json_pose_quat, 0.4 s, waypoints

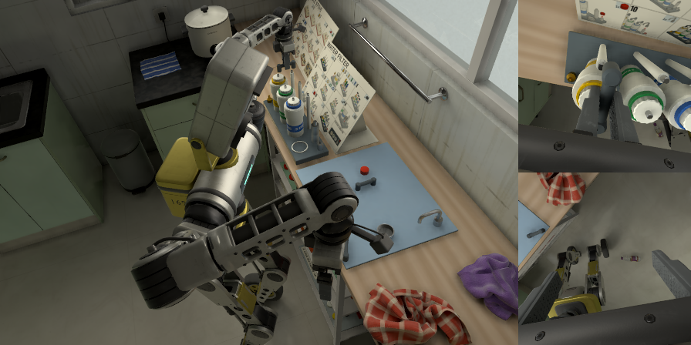R 368 -269 479, 0 0 -100, 0 -100 0, 110. L 42 732 249, 0 0 -100, 53 -85 0, 13. Base. Camera 412 -639 1158, -26 63 -74, 96 26 -12
{"right": {"position": [0.368, -0.269, 0.479], "rotation": [0.000, 1.000, 0.000, 0.001], "gripper": 0.110}, "left": {"position": [0.042, 0.732, 0.249], "rotation": [0.002, 0.962, 0.274, -0.001], "gripper": 0.013}, "base": [0.000, 0.000, 0.000]}

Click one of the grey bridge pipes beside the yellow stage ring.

{"right": {"position": [0.368, -0.270, 0.479]}, "left": {"position": [0.033, 0.737, 0.248], "rotation": [0.000, 0.960, 0.282, 0.000], "gripper": 0.000}}
